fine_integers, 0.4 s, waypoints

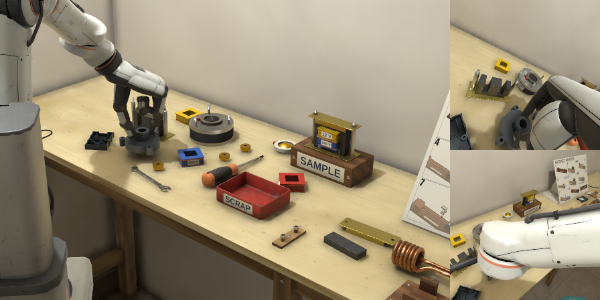R 580 -208 66, 0 0 -100, 37 -93 0, 16, tips 21 40 176, 22 91 178, 10 64 89, -14 60 80, -31 59 72. Base. Camera -1066 -263 799, 90 -8 -43, -8 -100 1
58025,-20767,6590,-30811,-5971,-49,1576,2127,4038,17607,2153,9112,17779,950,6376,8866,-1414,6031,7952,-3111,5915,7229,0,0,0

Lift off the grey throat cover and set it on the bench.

57977,-20678,4191,-30810,-5998,-82,32,2220,5427,17254,2359,7729,17387,947,6321,8897,-1432,6065,7901,-3054,5913,7240,3,-2,-2
